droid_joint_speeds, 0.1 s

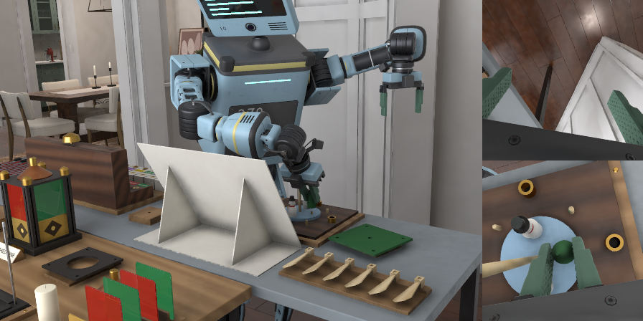R joints 100 18 -87 61 110 -78 97, 561 -51 80, -26 43 -86, 86 52 0, 23. L joints 146 61 -111 109 -73 93 -140, 450 330 281, 0 0 -100, 11 99 0, 110. Torso joints 437. Base. Camera 1871 -739 551, -91 33 -24, 35 93 -4

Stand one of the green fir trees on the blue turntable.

[-0.01, -0.01, 0.00, -0.02, 0.00, 0.00, -0.01, 1.00, 0.00, -0.01, 0.00, -0.01, 0.00, 0.00, 0.00, 0.00, 0.000, 0.000, 0.000, 0.00]
